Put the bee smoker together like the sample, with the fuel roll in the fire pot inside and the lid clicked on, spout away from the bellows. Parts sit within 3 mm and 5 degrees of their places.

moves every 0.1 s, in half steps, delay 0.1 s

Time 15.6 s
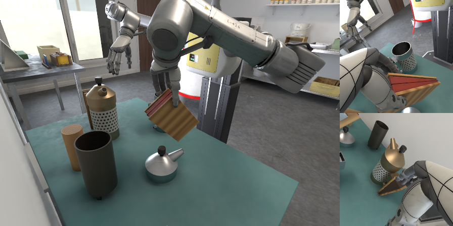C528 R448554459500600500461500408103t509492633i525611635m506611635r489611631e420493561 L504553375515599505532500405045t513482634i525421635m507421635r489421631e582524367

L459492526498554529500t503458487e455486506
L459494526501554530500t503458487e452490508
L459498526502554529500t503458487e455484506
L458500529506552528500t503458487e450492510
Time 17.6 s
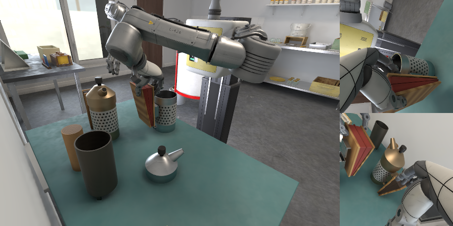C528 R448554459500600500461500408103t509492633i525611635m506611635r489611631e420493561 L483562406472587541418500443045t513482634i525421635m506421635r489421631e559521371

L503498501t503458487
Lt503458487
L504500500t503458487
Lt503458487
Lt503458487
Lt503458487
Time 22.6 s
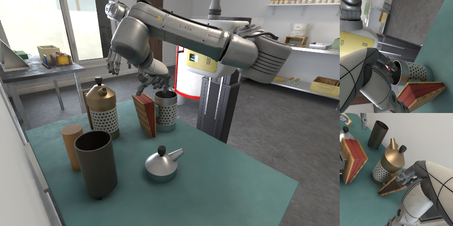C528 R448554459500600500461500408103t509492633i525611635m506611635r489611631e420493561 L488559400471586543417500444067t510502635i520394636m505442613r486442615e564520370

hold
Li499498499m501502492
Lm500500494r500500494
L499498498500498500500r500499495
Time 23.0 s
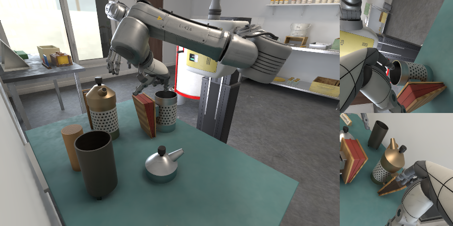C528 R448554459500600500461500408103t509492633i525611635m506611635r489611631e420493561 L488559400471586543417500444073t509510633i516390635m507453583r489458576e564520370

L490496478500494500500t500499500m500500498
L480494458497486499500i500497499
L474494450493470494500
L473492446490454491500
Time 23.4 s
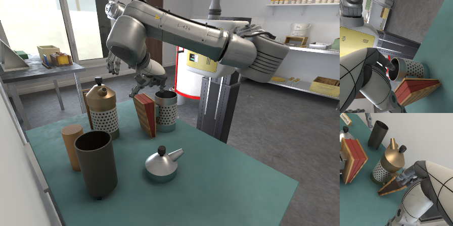C528 R448554459500600500461500408103t509492633i525611635m506611635r489611631e420493561 L484558394469586539422500437071t509509633i516391635m507453580r489457571e563520370

L474492448489446489500e501480497
L475492452489444489500e504480499
L475492456491442488500e501482497
L475494458492442486500e500482500
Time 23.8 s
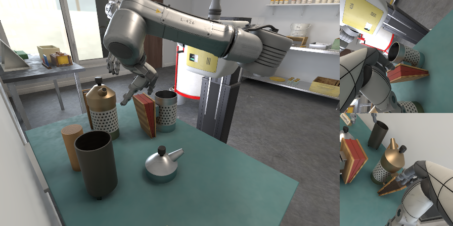C528 R448554459500600500461500408103t509492633i525611635m506611635r489611631e420493561 L478557382465592520452501412071t509509633i516391635m507453580r489457571e563516370

L475494456492440486500
L475496458495442487500
L475496458497442486500
L476494460499442485500
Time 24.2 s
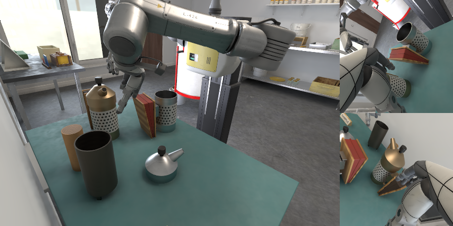C528 R448554459500600500461500408103t509492633i525611635m506611635r489611631e420493561 L472557370473596501500500400071t509509633i516391635m507453580r489457571e564512370

L476496460501440485500e484486504
L475496458503440486500e485488506
L474496454506442487500e475490507
L471498453506442487500e472490511
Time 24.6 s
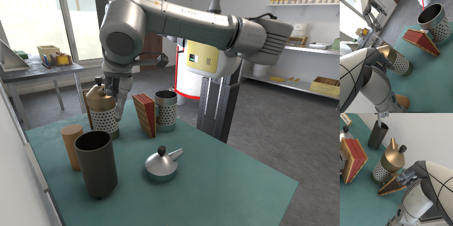C528 R448554459500600500461500408103t509492633i525611635m506611635r489611631e420493561 L467557361485599494538501407071t509509633i516391635m507453580r489457571e562510371

L470500449506442487500e464492514
L471502447508442488500
L471504447509448490500
L472508449506456493500
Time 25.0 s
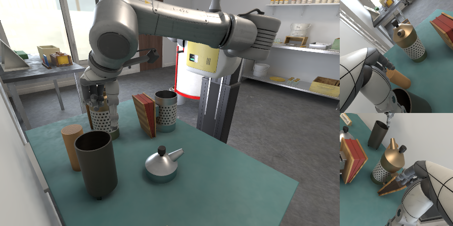C528 R448554459500600500461500408103t509492633i525611635m506611635r489611631e420493561 L460557348498600498576500435071t509509633i516391635m507453580r489457571e553508374

L477516457503472497500
L483520468502486499500
L492514486
L499504498
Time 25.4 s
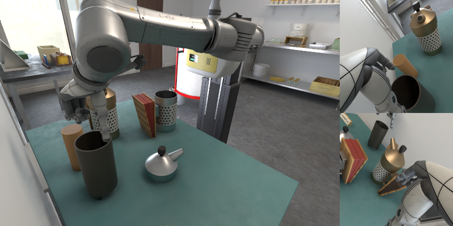C528 R448554459500600500461500408103t509492633i525611635m506611635r489611631e420493561 L456561341500600501584501446071t509509633i516391635m507453580r489457571e543510379

hold
hold
hold
hold
L505498507
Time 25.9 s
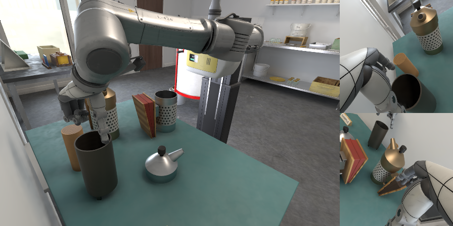C528 R448554459500600500461500408103t509492633i525611635m506611635r489611631e420493561 L456561341500600501584500446071t509509633i516391635m507453580r489457571e543510379

hold
hold
hold
hold
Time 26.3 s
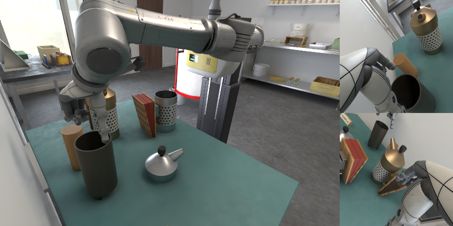C528 R448554459500600500461500408103t509492633i525611635m506611635r489611631e420493561 L456561341500600500584500445071t509509633i516391635m507453580r489457571e544510378

L504516505t501494501i500502501
L504532505t501493501i500504500
L505534502t501494500
L505528502t501496500i500504500
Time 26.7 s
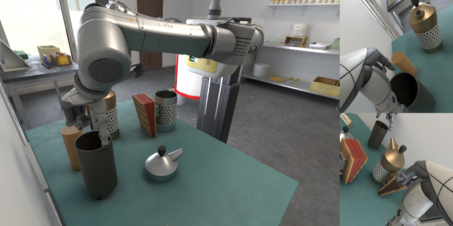C528 R448554459500600500461500408103t509492633i525611635m506611635r489611631e420493561 L456566341500600500584500445063t510503634i516394636m507453580r489457571e544512378

L504518505t501496500i500505500
L504508505t501495500i500505500
L504502505t500499500i500504500
Lt500495501i500504501
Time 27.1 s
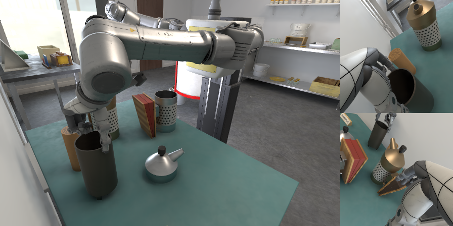C528 R448554459500600500461500408103t509492633i525611635m506611635r489611631e420493561 L456569341500600500584500446058t510500634i516398635m507453580r489457571e544515378

Lt500486501i500513501m500500497r500500498
Lt501477500i501521501r500500497
Lt501476500i501522501m500500496r500500497
Lt501476499i502523500m500500497r500500497
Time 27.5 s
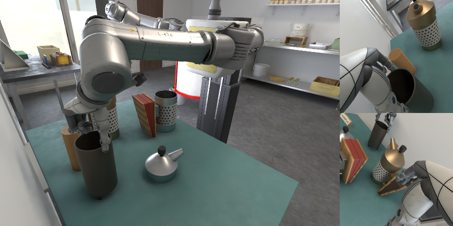C528 R448554459500600500461500408103t509492633i525611635m506611635r489611631e420493561 L456570341500600500584500446056t511498634i516400636m507453577r489456569e544515378

Lt500477499i501523500m500500497r500500497
Lt501477500m500500497r500500497
Lt501476500m500500497r500499497
Lt501476500m500500497r500499497
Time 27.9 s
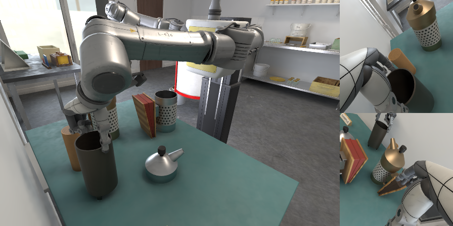C528 R448554459500600500461500408103t509492633i525611635m506611635r489611631e420493561 L456570341500600500584500446056t511499634i517400636m507453573r489456565e544515378

L503496503t501476500m500500497r500499497
L504476505498498501500t501476500m500500497r500499497
L505452509t501476500m500499497e502470499
Re499502496 L510426515500504500500t501476500r500499499e500458504
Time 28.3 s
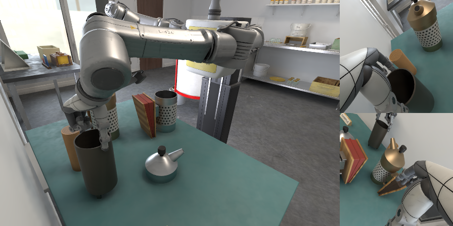C528 R448554459500600500461500408103t509492633i525611635m506611635r489611631e420493561 L456567341500600500584500446056t511498634i517400636m507453569r489455561e545514377

R503496503500500500500 L513408523500508500500t501476500m500499499r500499499e501460502
L521402537500512500500t501476500e518456495
L527406549500516500500t501476500e528456494
L532406561500520500500t501476500e532454494
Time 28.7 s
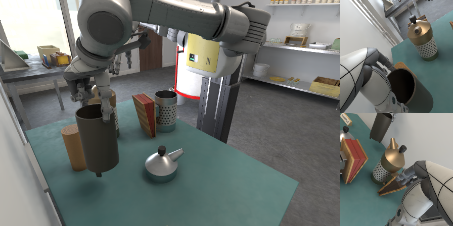C528 R448554459500600500461500408103t509492633i525611635m506611635r489611631e420493561 L459548347500600499580500440056t511498634i517400636m507452568r489454560e550505376

L538414571502522499500t501476499e536460495
L541422581502522499500t501476499e540466493
L544430586502522499500t500476500e538472494
L545440590502524499500t500476500e537476497
